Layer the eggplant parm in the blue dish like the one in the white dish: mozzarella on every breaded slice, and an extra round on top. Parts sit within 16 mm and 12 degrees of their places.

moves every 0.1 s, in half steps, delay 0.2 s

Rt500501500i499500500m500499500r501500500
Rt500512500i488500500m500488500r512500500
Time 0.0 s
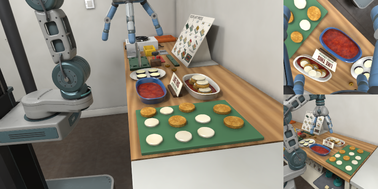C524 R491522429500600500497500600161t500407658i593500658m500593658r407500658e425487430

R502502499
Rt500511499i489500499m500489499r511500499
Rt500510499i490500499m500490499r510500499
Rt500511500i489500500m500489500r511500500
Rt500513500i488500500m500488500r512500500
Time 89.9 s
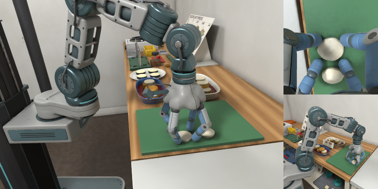C524 R524586374500600500563500578050t500466658i535500657m500535657r466500657e465492404

Rt500504501i497500501m500497501r503500501
Rm500497501
Rt500503501i498500501m500498501r502500501
Rt500499500i496500501m500496501r504500501
Ri495500500m500499500r505500500
Ri501500500r502500500
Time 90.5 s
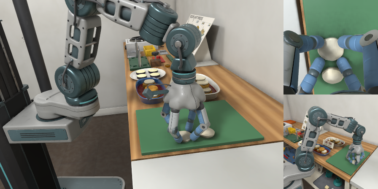C524 R524586374500600500563500578039t500471658i530500657m500529657r471500657e465492404

Rt500505499i496500498m500495498r504500498
Rt500508497i492500496m500491496r508500496
Rt500507498i492500497
Ri493500497m500493497
Rt500503499i494500498m500494498r505500498
Rt500504498i493500497m500493497r507500497
Rt500505498i492500497m500492497r508500497
Rm500491497
hold
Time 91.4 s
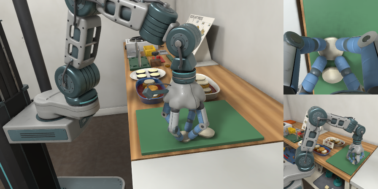C524 R524586374500600500563500578029t500476656i524500656m500523656r477500656e465492404

hold
hold
R500500500
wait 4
R500498500
hold
hold
R500498500
R500496500
R500494500
hold
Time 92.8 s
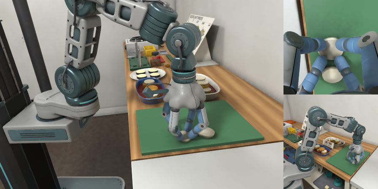C524 R524585374500600500563500578028t500476656i524500656m500523656r477500656e464492404

hold
hold
R500484500
R499468504
R496452516
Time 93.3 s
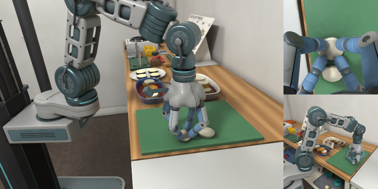C524 R524584374500600500563500578028t500476656i524500656m500523656r477500656e464492405

R492444534
R483452562
R476466587
R476482599
R473494604
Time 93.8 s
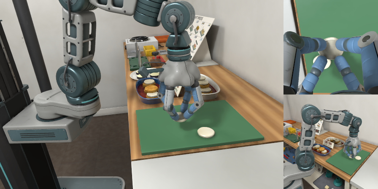C524 R521572384501600500563500578028t500476656i524500656m500523656r477500656e458489410

R473500602
R473500602
R473500604
R473500604e468500545
R473500604
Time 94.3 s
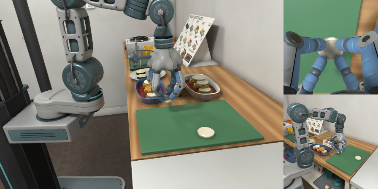C524 R515571411501600500563500578028t500476656i524500656m500523656r477500656e447487423

R475500604
R475500602
R474500598
R477502589
R481502575
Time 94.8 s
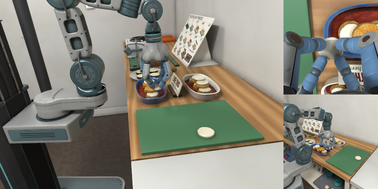C524 R508571439500600499563500578028t500476656i524500656m500523656r477500656e439487434

R485506555
R490508536
R495504518
hold
R500500500
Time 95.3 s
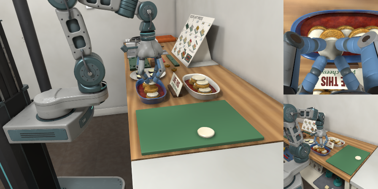C524 R504572455500600500563500578028t500476656i524500656m500523656r477500656e436487438

hold
hold
R499514498
R499530498
R500530500
R500520500m500492496
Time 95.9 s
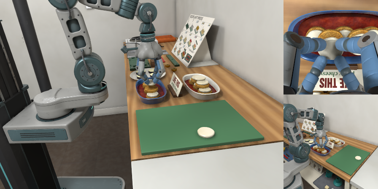C524 R504574455500600500563500578028t500476656i524500656m500523656r477500656e437487438

Rt500502499i495500498m500496498r504500498
R500502500t500496501i502500500m500503500r497500500
Rt500493501i507500501m500508501r492500501
Rt500492502i508500502m500509502r491500502
hold
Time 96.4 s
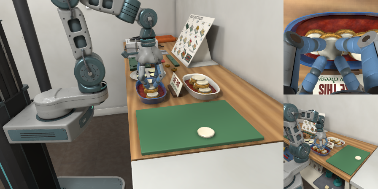C524 R504578455500600500563500578030t500475656i524500656m500523656r477500656e438487439

Ri503500501r497500501
hold
hold
R503486495t500492500i508500500m500508500r492500500
R507474488
R516474464r493500500
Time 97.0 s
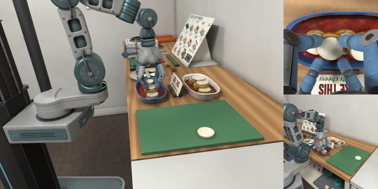C524 R504578455500600500563500578045t500468658i532500658m500531658r469500658e438487439

R528484441
R538494419
R545498409
R548498404
R548498404
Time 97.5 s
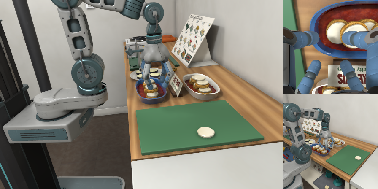C524 R510573441500600500563500578060t500460658i539500658m500539658r461500658e441487435

R545500402
R545500402
R548500404
R548500404
R546500404
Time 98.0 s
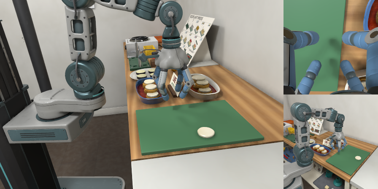C524 R523573415500600501562500578060t500460658i539500658m500539658r461500658e453487426

R546500404
R547504406
R545508409
R538518419
R531528436
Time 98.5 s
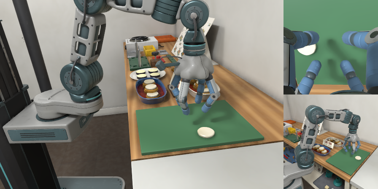C524 R535573390499600501562500578060t500460658i539500658m500539658r461500658e467491414

R519532461
R511530482
R505518494
hold
hold
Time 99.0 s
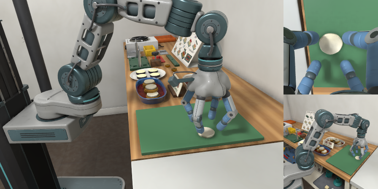C524 R541580377500600501562500578060t500460658i539500658m500539658r461500658e476497405

hold
hold
R500514500t500501500i499500500m500499500r501500500
R500528500t500504499i494500499m500494499r506500499
R500528500t500505500i495500500m500495500r505500500
R500516500t500501500i498500500m500498500r502500500
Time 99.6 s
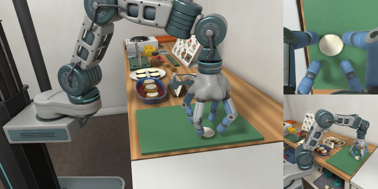C524 R541583377500600500563500578059t500461658i539500658m500539658r461500658e477498405

R500506500t500504499i495500498m500494498r506500498
Rt500501500i499500500m500499500r501500500
Rt500504499i495500499m500495499r505500499
Rt500503501i498500501m500497501r502500501
Rt500504501i497500501r503500501
Rt500504501i497500501m500497501r503500501
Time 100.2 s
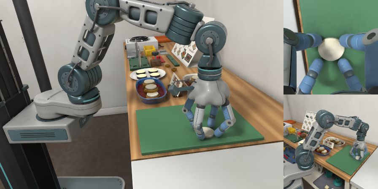C524 R541586377500600500563500578046t500467657i532500657m500532657r468500657e478498404

Rt500505500i496500500m500496500r504500500
Rt500506500i495500500m500495500r505500500
Rt500501500i499500500m500499500r505500500
Rt500502499i498500499m500497499r502500499
Rt500505497i493500497m500492497r506500497
Rt500507497i491500496m500491496r507500496
Ri492500497m500492497r507500497
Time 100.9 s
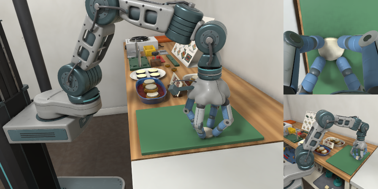C524 R541586377500600500563500578037t500472658i529500658m500528658r473500658e478498404

Rt500504499i494500498m500494498r506500498
Ri493500497m500492497r507500497
Rt500505498i492500497m500491496r508500497
Rt500506498i491500497r509500497
hold
hold
R500500500
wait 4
R500498500
hold
hold
R502498499
R502494499
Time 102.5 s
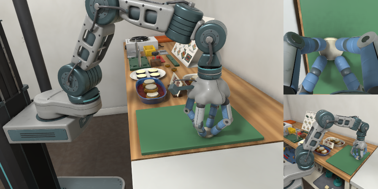C524 R541585377500600500563500578028t500476656i524500656m500524656r477500656e477498404

R500494500
hold
hold
hold
R500484500
R499466502
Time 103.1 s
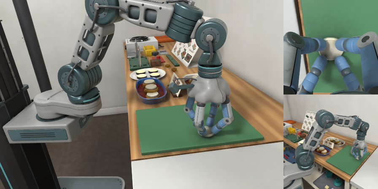C524 R541584377500600500563500578028t500476656i524500656m500524656r477500656e477498404

R493448512
R487440527
R477444553
R465458578
R459474592
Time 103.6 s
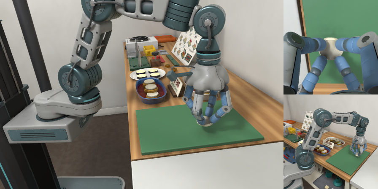C524 R540576379500600500563500578028t500476656i524500656m500524656r477500656e474496407

R456488595
R457498597
R455500600
R455500598
R455500598
